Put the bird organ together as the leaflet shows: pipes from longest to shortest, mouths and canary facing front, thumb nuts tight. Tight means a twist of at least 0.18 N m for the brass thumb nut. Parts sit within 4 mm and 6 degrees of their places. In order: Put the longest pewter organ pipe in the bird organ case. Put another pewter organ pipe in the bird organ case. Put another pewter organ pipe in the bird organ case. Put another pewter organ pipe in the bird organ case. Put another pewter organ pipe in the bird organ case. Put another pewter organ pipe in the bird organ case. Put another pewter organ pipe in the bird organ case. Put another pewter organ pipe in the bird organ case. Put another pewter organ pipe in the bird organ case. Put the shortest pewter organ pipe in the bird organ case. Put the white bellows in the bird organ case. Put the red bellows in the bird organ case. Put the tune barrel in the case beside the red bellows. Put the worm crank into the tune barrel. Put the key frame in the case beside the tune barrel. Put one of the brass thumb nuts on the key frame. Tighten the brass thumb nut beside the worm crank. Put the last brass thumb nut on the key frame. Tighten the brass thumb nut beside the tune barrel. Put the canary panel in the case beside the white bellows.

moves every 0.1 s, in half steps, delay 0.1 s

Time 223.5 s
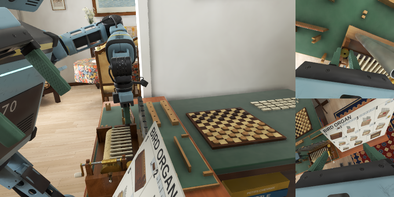C521 R466525306549587507495511401110e403512243 L475588418500600500516500401025e459500487

L500500500500608500500
L500500500500608500495
L500500500500610500500e500504502
L500500498500610500500
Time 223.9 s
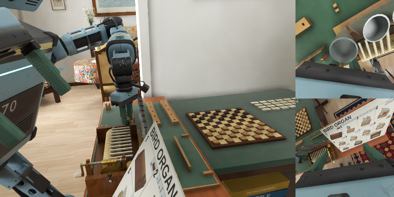C521 R466525306549587507495511401110e403512243 L475588418499600500439499421025e459502488

L500500498500594500510
L500500498500514500507e500496500
L500500500500430500500
L500500500500392500500
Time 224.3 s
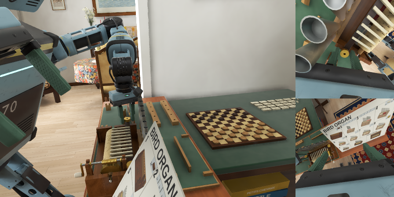C521 R466525306549587507495511401110e403512243 L475588418499600500416499446032e460502488

L500502500500384500500e500494498
L500500502500382500500
L500498500500382500500e498488498
L498502500500384500500
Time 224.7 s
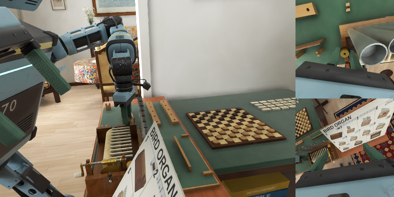C521 R466525306549587507495511401110e403511243 L475588418500600500487500401032e459501487

L500500500500400500490
L500500500500482500500e500496498
L500500500500568500500
L500500500500608500494
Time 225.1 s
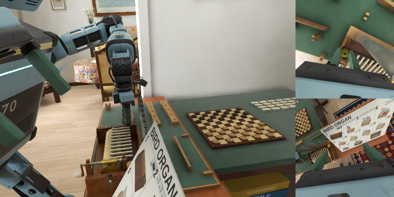C521 R466525306549587507495511401110e403512243 L475588418500600500525500403025e459500487

L500500500500616500500e500504502
L500500500500618500500
L500500500500612500500
L500500500500584500500
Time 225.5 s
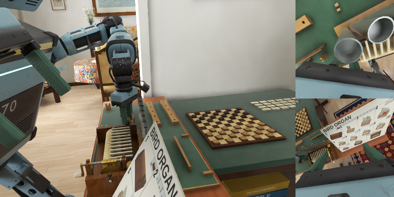C521 R466525306549587507495511401110e403512243 L475588418499600500442499419025e459501487

L500500500500554500500
L500500498500540500500e500496500
L500500498500538500500
L500500498500538500500
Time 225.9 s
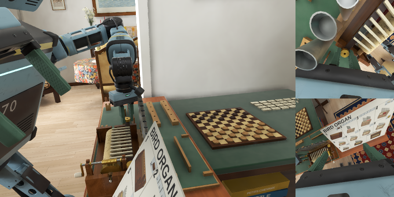C521 R466525306549587507495511401110e403512243 L475588418499600500414499450025e459503488

L500500498500532500510
L500500500500480500507
L500500500500418500500e500494496
L500500500500390500500
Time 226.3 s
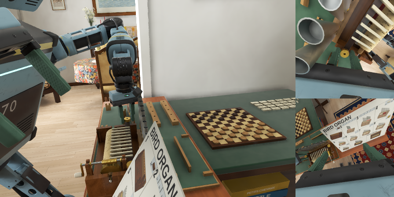C521 R466525306549587507495511401110e403512243 L475588418499600500414499448032e460503488

L500500500500384500500e498488498
L498502502500384500500
L500498500500382498500
L500498500500382500500e500492494
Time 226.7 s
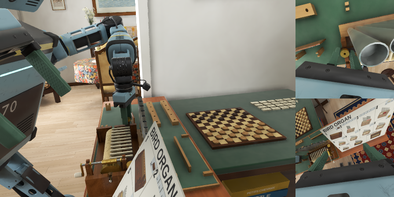C521 R466525306549587507495511401110e403512243 L475588418500600500485500401032e459501487

L500502500500394500490
L502500500500472500500
L500502500500562500500e500504502
L500500500500608500500
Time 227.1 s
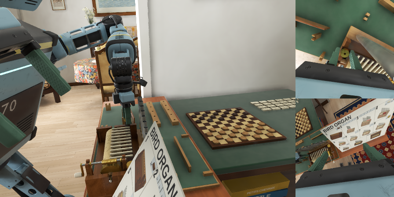C521 R466525306549587507495511401110e403512243 L475588418500600500527500404032e459500487

L498500500500616500500
L500500500500616500497e500506504
L500500500500616500500
L500500500500616500500e500502502
